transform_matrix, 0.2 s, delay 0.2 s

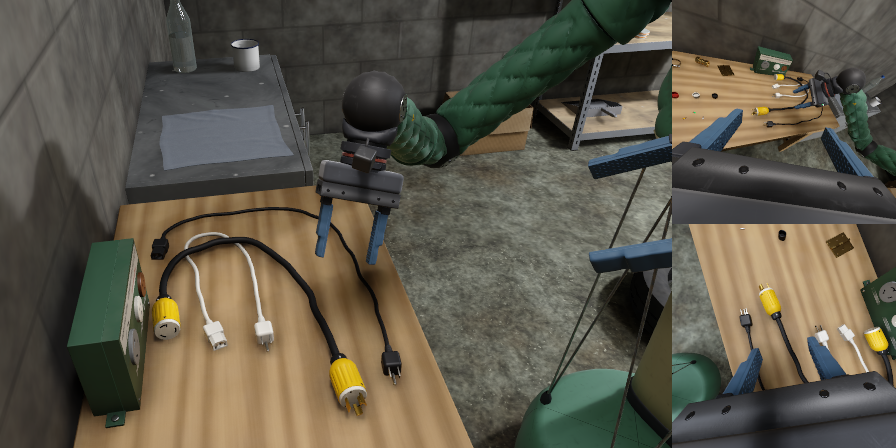R 748 -90 971, 35 36 -87, 92 -30 24, 64. L 603 181 1172, 59 -63 -50, -60 -76 24, 110. Camera 1011 503 1479, -31 -75 -58, -92 39 0
right matrix: 0.174 0.922 0.347 0.748 0.883 -0.302 0.360 -0.090 0.436 0.243 -0.866 0.971; gripper: 0.064
left matrix: 0.533 -0.602 0.595 0.603 -0.154 -0.760 -0.631 0.181 0.832 0.245 -0.498 1.172; gripper: 0.110

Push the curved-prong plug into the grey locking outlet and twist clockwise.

right matrix: 0.081 0.971 0.224 0.774 0.925 -0.157 0.346 -0.022 0.371 0.179 -0.911 0.919
left matrix: 0.532 -0.602 0.595 0.603 -0.155 -0.760 -0.631 0.181 0.832 0.243 -0.498 1.172
